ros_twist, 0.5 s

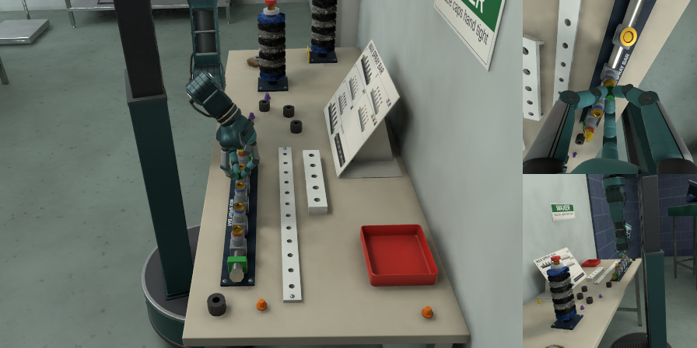R 76 -379 142, 0 0 -100, -91 42 0, 10, tips 0 -13 152, 12 7 153, -11 7 153. Base. Camera -111 -1436 895, 19 79 -58, 97 -25 -3

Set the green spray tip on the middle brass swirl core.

twist: {linear: {x: -0.001, y: -0.001, z: -0.025}, angular: {x: 0.00, y: 0.00, z: 0.00}}
gripper: {position: 0.000}
thumb: {thumb_x: 0.000, thumb_y: 0.000, thumb_z: 0.000}
index: {index_x: 0.000, index_y: 0.000, index_z: 0.000}
middle: {middle_x: 0.000, middle_y: 0.000, middle_z: 0.000}
cmd_vel: {linear: {x: 0.000, y: 0.000}, angular: {z: 0.000}}
